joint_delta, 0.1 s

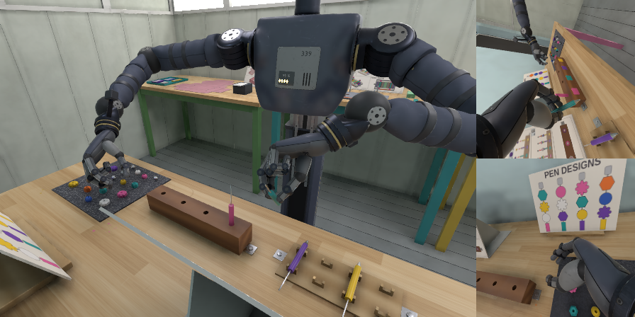R joints 59 80 -79 101 -70 22 -149, 540 -325 81, 9 74 -67, 97 -21 -10, 32, tips 15 23 124, 24 70 125, 6 70 125, -10 40 66, -21 39 60. L joints 48 51 -56 125 62 -48 -41, 490 76 118, 62 -13 -78, 9 99 -9, 6, tips 15 -36 124, 24 -56 126, 6 -57 125, -10 -42 56, -22 -42 51. Torso joints 709. Base. Camera 885 204 407, -79 -41 -46, -45 89 -3

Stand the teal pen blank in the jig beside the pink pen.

R500500500500501500499499t500500500i500500499m500500500r500500500l500500500 L446435492544287501585494t501489496i499507497m499506497r500500501l501501501 B500500500
